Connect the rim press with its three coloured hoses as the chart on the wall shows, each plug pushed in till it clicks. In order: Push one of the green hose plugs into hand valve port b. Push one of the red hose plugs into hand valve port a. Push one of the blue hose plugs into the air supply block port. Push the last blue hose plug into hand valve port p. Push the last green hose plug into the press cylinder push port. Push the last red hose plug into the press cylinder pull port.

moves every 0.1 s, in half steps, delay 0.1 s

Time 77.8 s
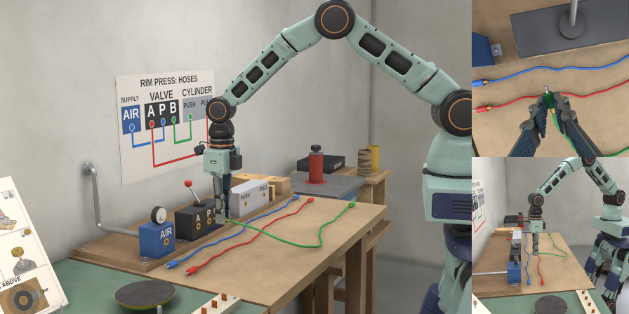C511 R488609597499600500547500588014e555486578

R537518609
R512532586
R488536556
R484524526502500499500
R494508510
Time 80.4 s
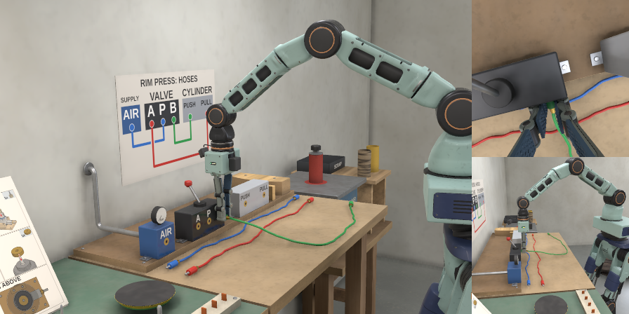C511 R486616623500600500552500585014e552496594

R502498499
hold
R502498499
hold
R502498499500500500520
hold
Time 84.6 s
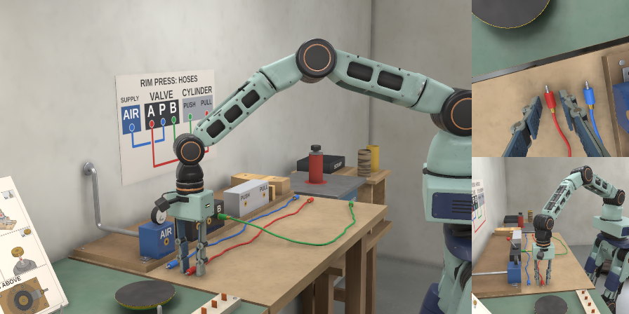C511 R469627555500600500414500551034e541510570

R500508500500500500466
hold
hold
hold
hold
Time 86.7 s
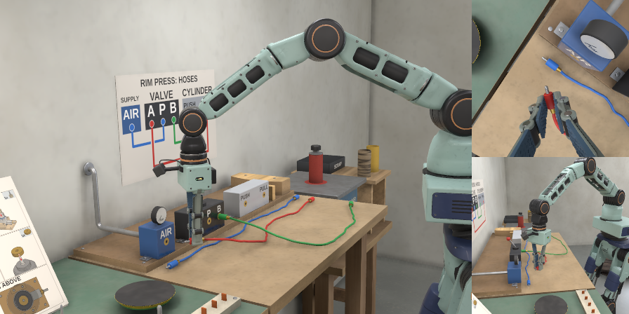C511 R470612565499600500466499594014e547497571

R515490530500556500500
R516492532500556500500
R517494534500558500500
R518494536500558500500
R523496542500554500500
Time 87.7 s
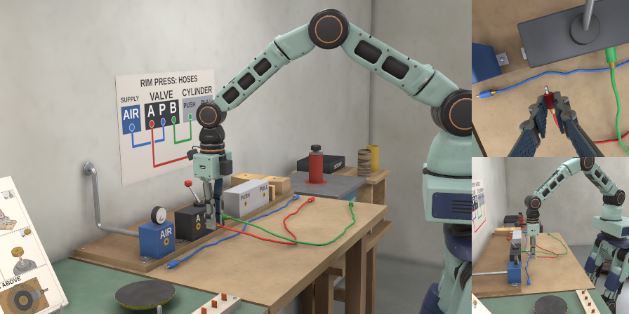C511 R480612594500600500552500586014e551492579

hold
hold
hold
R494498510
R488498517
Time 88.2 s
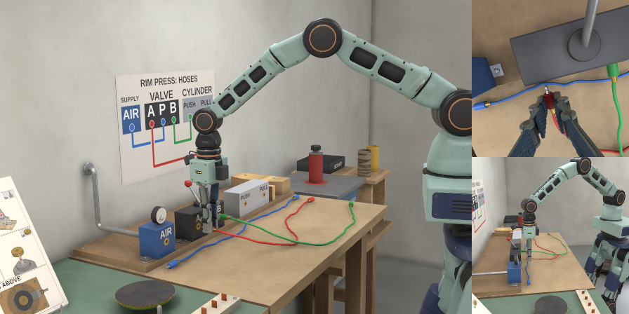C511 R478616597500600500552500586014e549496580

R488498517
R488500511
R488500506
R489500505
R491498505
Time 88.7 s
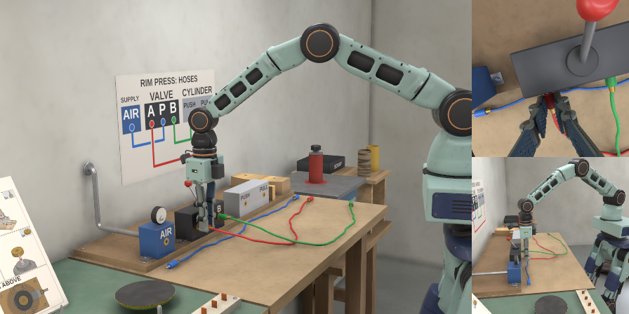C511 R475616600500600500552500586014e547499582

hold
hold
R484498508502500504500
R474498515503500505500
R471498517504500507500
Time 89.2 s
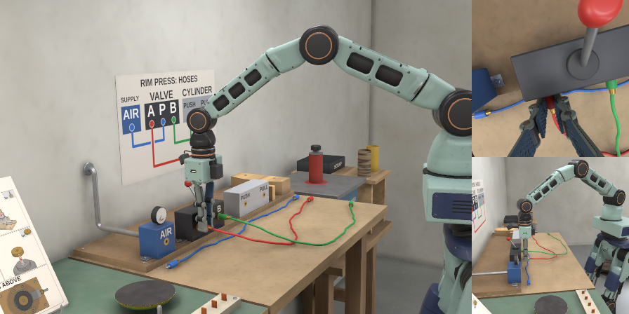C511 R474616600501600500552500586014e547500582

R465498520505500511500
R463498521
R462498522
R472498516502500508500
R486498507501500506500
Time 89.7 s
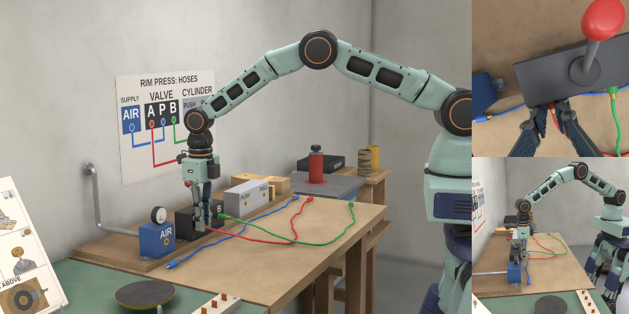C511 R472616601501600500552499585014e545503583

R495498503502500504500
R503498496501500502500
R504498498
R504498498
hold
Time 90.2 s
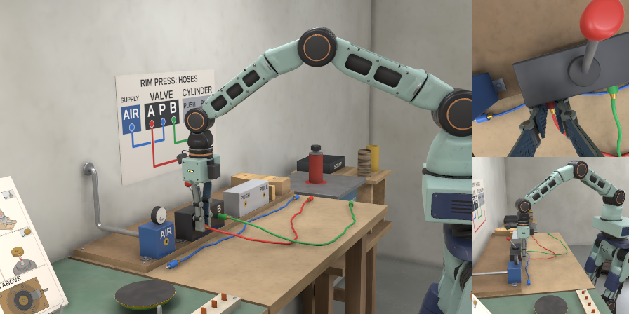C511 R472616601500600500552500585014e546501583

hold
R504498498500500500520
hold
hold
hold
hold
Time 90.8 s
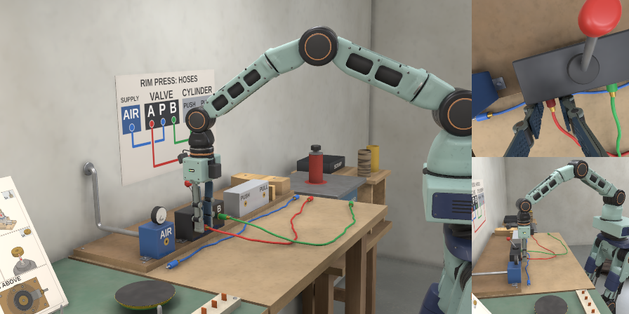C511 R473615601500600500552500585035e547500583

hold
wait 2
R504472496500498500500
R510442488500494500500
R507434474500476500500
R500450464500456500500
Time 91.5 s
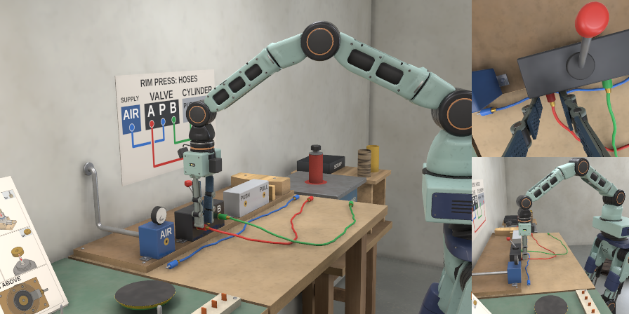C511 R473611601500600500551500586034e549496582

R492476457501446497500
R486494455501444497500
R484506454500444500500
R485508456500444500500
R485510456500444500500
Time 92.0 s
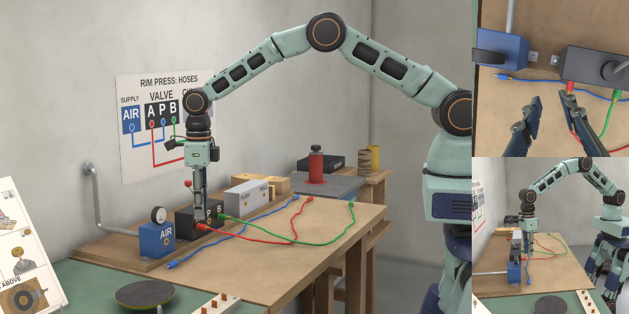C511 R472603589500600500505500600034e550493580

R485510456500444500500
R483510457500446500500
R485510456500446500500
R485510456500444500500
R485510456500444500500
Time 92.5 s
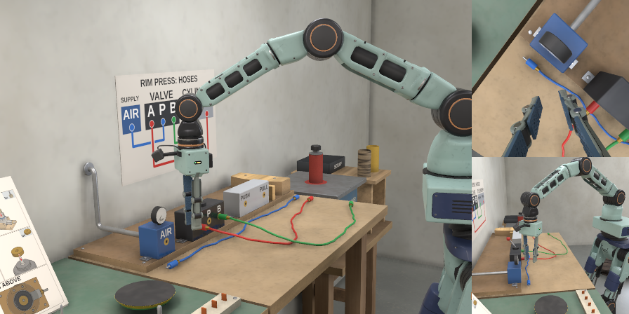C511 R468606577500600500455500589034e547498578

R485512456500446500500
R484510454501448502500
R483510453501458502500
R484510454500472500500
R490508471500486500500
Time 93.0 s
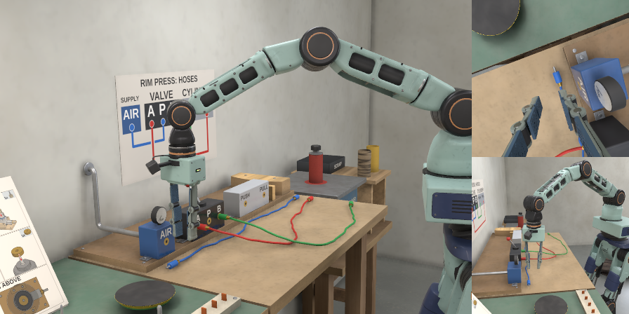C511 R464608566500600500420500560034e544504574

hold
hold
hold
R500514527500500500488
R501530551
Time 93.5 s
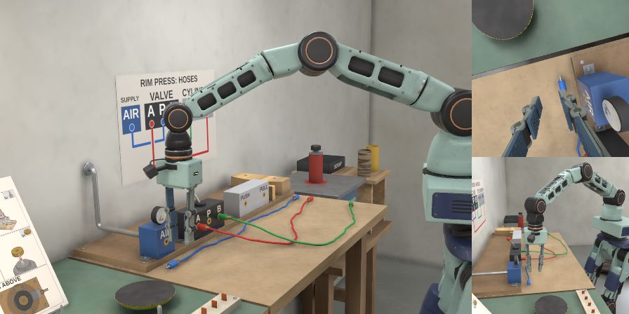C511 R462609561499600500415499552034e543506572

R502552557
R501564547
R500566527
R498554510
R498532501500500500500
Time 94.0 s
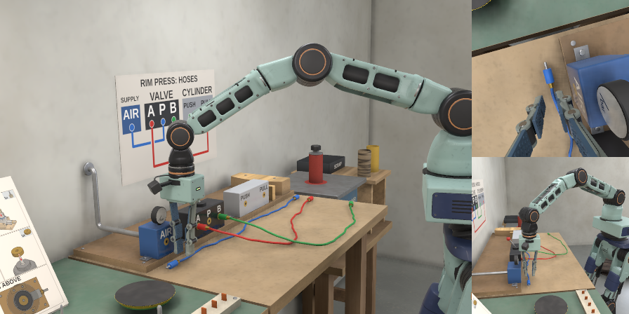C511 R462623573500600500415500552022e541513579

R497512499
R494500501
R490500498
R484500486
R481500471
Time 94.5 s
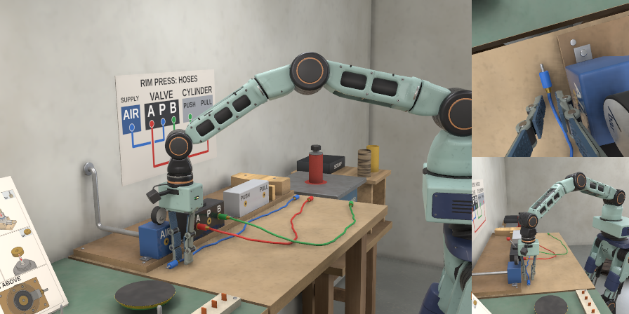C511 R461627573500600500415500552022e539517578

R478500466
R482502469
R488504481
R496504493
R497506499
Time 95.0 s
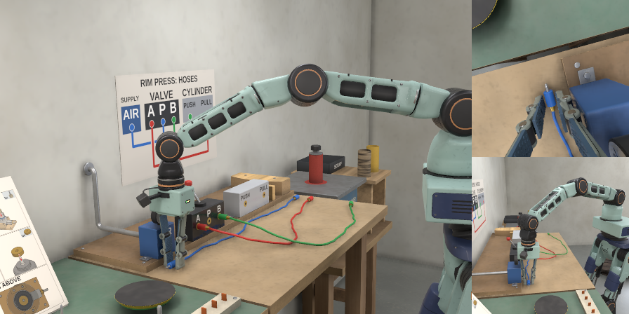C511 R456627566500600500415500552022e538524573

R500506500498500501478
hold
hold
hold
hold
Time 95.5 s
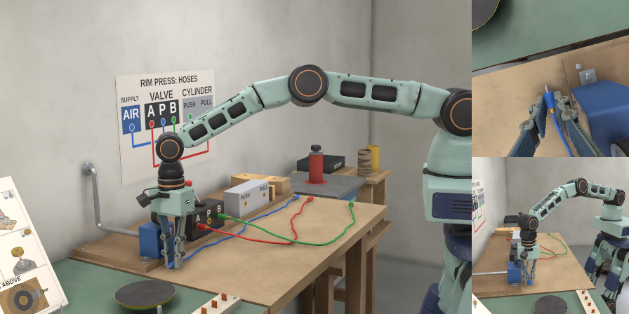C511 R457627566500600500415500552015e538524574

hold
hold
hold
R500484500500504500500
R502464499500512500500
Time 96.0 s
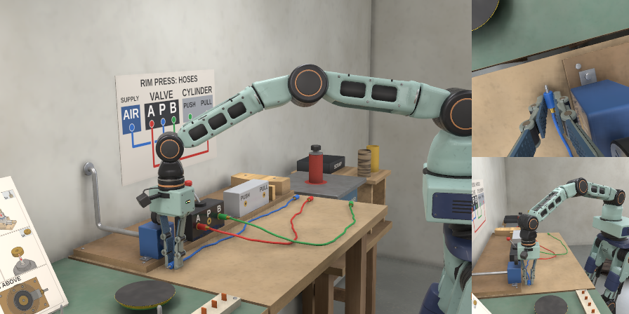C511 R457627566500600500415500552014e538524574

R507456496500532500500
R511464495500550500500
R511472495500556500500
R511478495499556498500
R512482492499558498500
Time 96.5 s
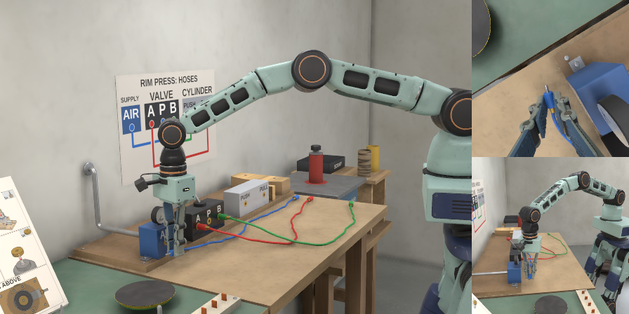C511 R458618565499600500436500577014e540515572

R513484491499558498500
R513484491500558500500
R516484492500558500500
R516484492500558500500
R515486495499558498500
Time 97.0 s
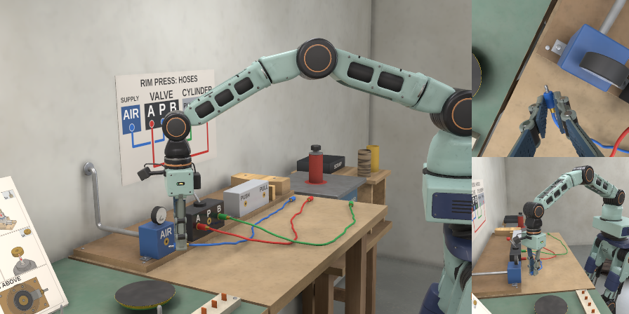C511 R462614563500600500485500599014e542508568

R515486495499558498500
R516486496500558500500
R508492507500558500500
R497504520500552500500
R479522529500532500500
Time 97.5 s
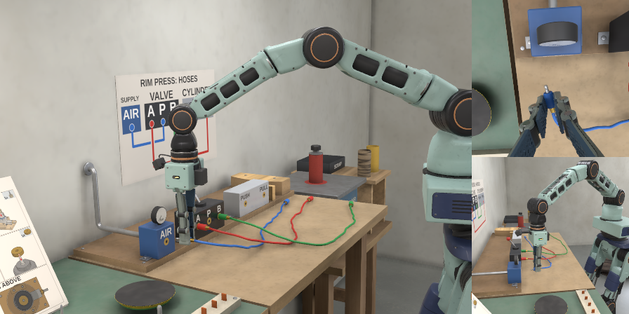C511 R466610562500600500534500594014e545502565

R467534528500512500500
R476526519
R489510505
hold
hold
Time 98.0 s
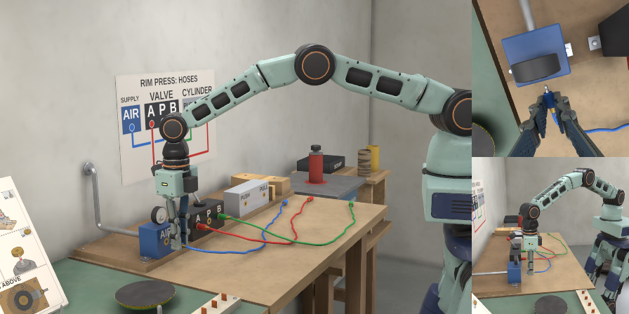C511 R460616567500600500552500585014e541511567

R494500510
R487498518
R485500519498500501500
R486500512
R488500506
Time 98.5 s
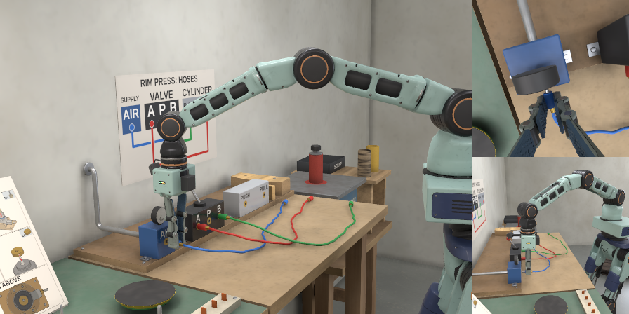C511 R458615570500600500552500585014e540513568

R491500505
R491500505501500502500
hold
hold
R482500509502500504500
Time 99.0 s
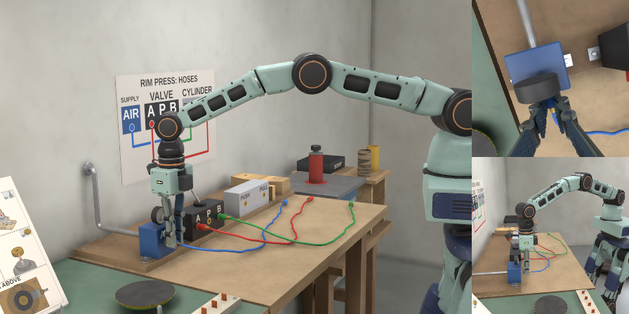C511 R457615571500600499552500585014e539516569

R474500515503500505500
R466500522505500509500
R463500523505500511500
R457500526
R457500526
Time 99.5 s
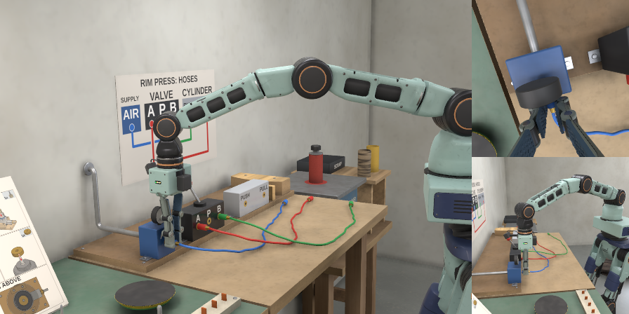C511 R456616571500600500552500585014e539519569

R469500518502498508500
R485500510501498506500
R495500503500500504500
R502500499501500502500
R504500498
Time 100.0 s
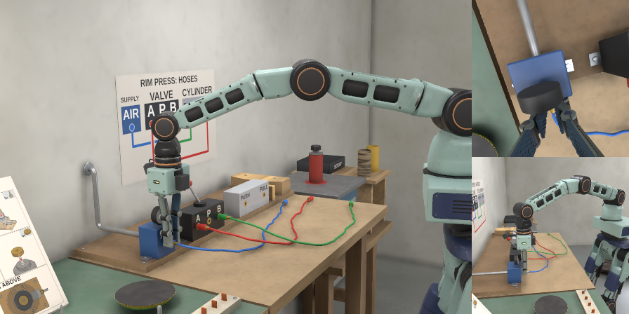C511 R455616572500600500552500585014e538519570

hold
hold
R504500498500500500520
hold
R504500498
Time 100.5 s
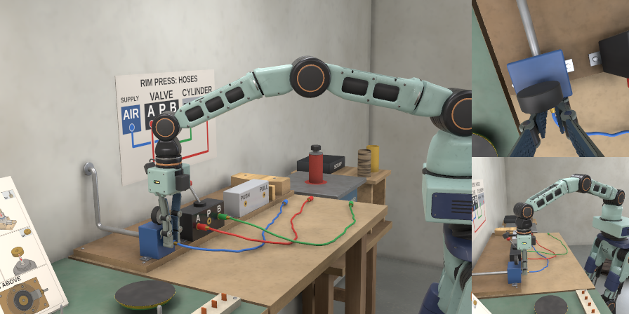C511 R455616572500600500552500585014e539518569

hold
hold
hold
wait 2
R505470497
R514440502500502500500
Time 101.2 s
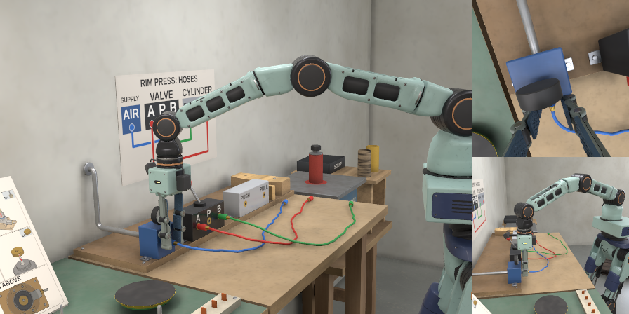C511 R455616572500600500552500585034e539517569

R535428525500512500500
R555442555500522500500
R567470583500528500500
R570494599499532498500e533440530
R569506602499532498500
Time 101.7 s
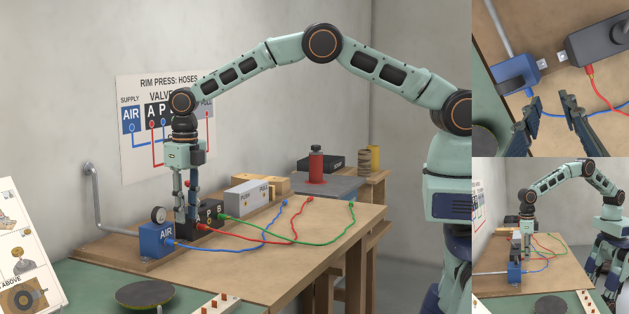C511 R466601582499600500564501577034e547497573

R569508600499532498500
R572508602499532498500
R569508602500530500500
R570508603502530499500
R570506599501532497500
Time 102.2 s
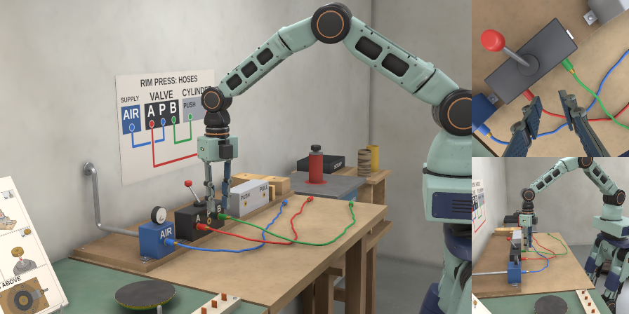C511 R485604610499600499584501555034e555487583

R571508601499532498500
R569508602500532500500
R569506602502532499500
R571506601501532497500
R570508599500530500500
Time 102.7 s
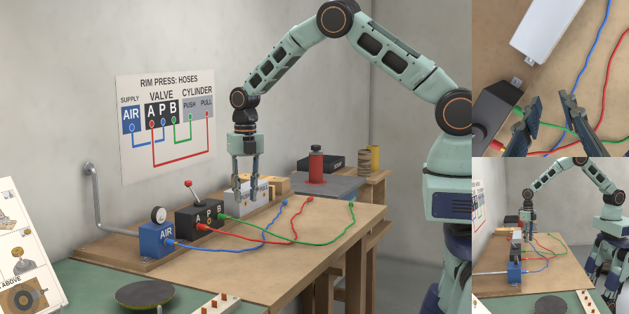C511 R502605635499600500595501530034e561484595

R572508602500532500500
R572508602500532500500
R569508602500532500500
R569508602502530499500
R571506601502530499500
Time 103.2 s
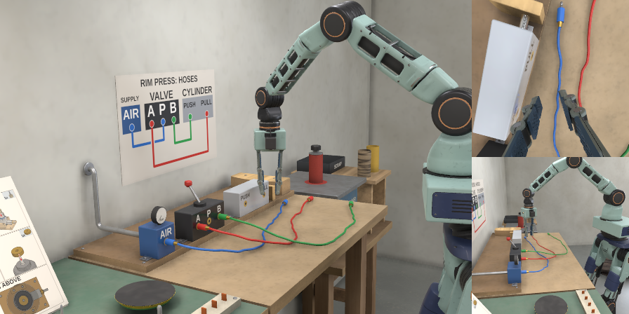C511 R523607665499600499600501498034e566486609

R571506601500532500500
R568508598500530500500
R555506582502522499500
R541504558502512499500
R523502531
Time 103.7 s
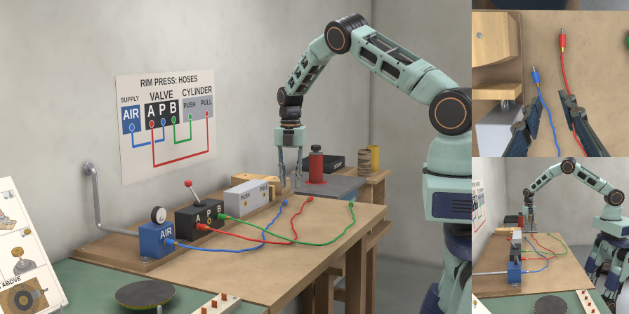C511 R540609691500600499596500472034e572493623

hold
R498500501
hold
R496502497500500500488
R476514483
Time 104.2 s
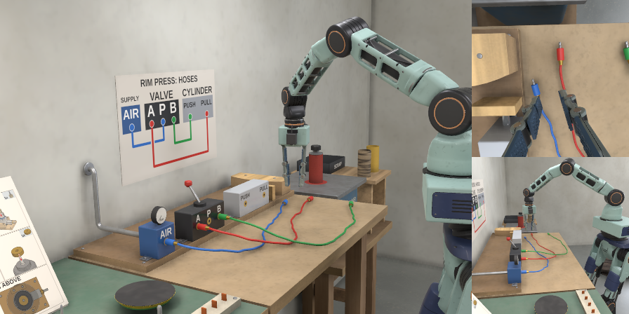C511 R543610695500600500595500470034e573495625

R453528470
R446548469
R453562474
R474568484
R490558494
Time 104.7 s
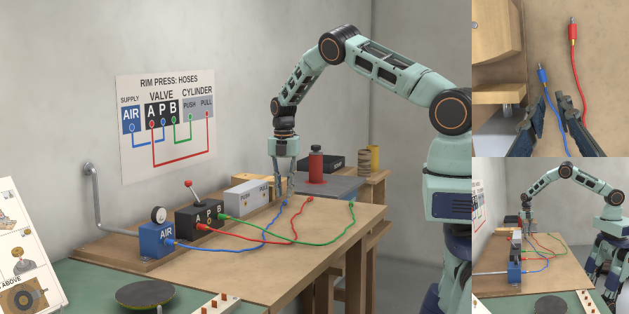C511 R534617689500600500595500470022e567501624

R501534506
R505512513
R507504523
R510502529
R511502530
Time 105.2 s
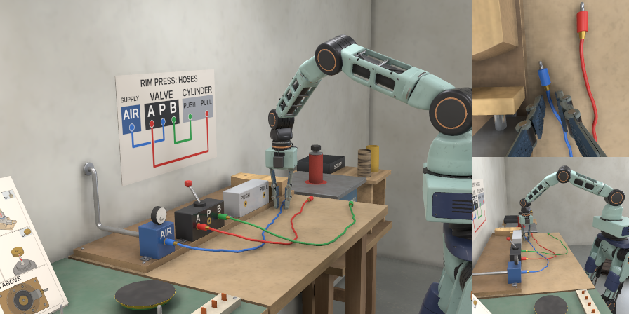C511 R532627690500600499595500470022e565507627

R511502530
R511502530
R512504528
R507506519
R502508508
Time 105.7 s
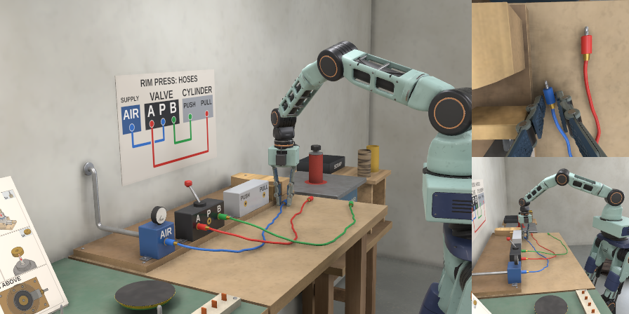C511 R535627698500600499595500470022e568511631

R502508504502500499478
hold
R500508504
hold
R499508503
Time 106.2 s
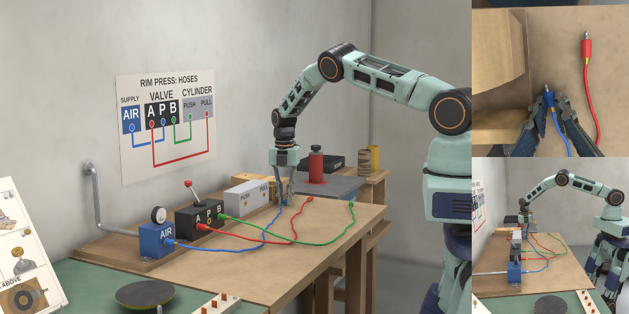C511 R535627698500600499595499470015e568512631

hold
hold
hold
R499484498
R501458488501496502500
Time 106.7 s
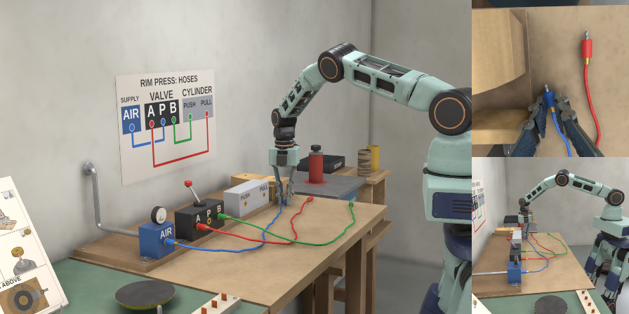C511 R535627698500600499595500470014e568512631

R504432455501482502500
R505424421500466500500
R492436396499458498500
R476458387498454496500
R459474384498452496500
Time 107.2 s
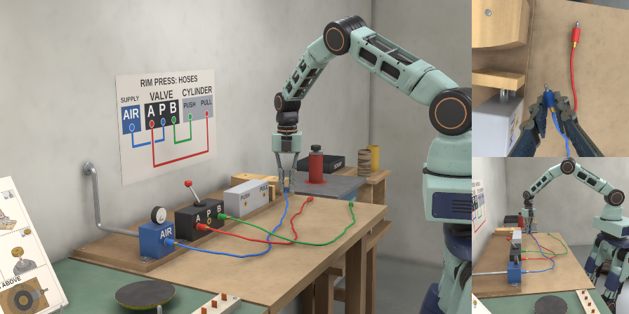C511 R536613687499600501599501486014e570491620

R448482385499452498500
R442488386499452498500
R439492388497452499500
R436496391497452499500
R434496392498452501500
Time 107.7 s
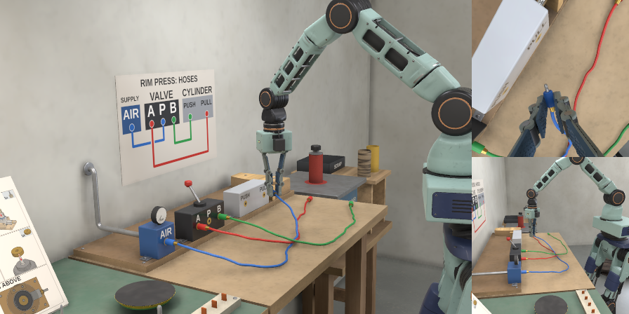C511 R524607656500600501595500531014e569480604

R434496392500454500500
R433496390500454500500
R432498389498452501500
R431502396498454501500
R423516407498462501500
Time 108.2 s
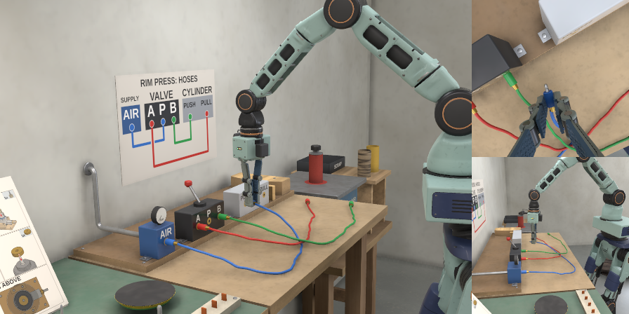C511 R506606626500600501572500569014e564479592

R418530423500474500500
R431542457500486500500
R447544489
R472528503
R491508505
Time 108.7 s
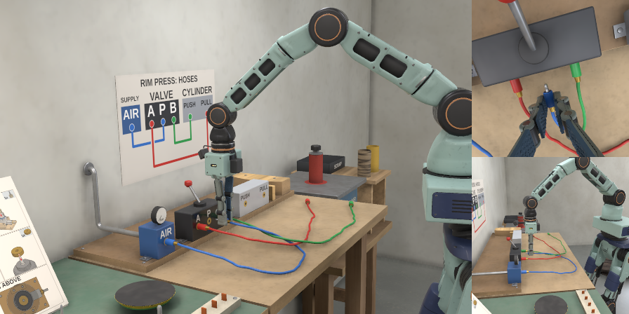C511 R487613607501600500552499586014e553491587

hold
hold
hold
hold
R494498510
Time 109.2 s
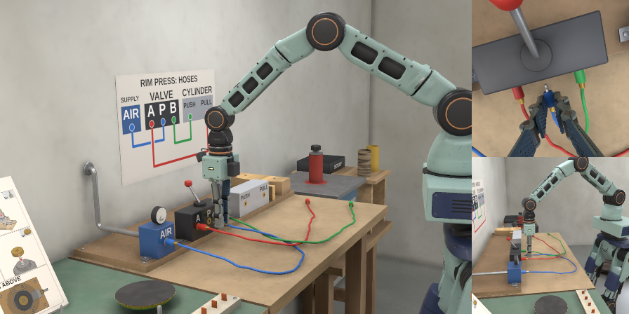C511 R485616607500600500552500585014e552492587

R488498520
R487500518
R488502511
R489500505
R489500505
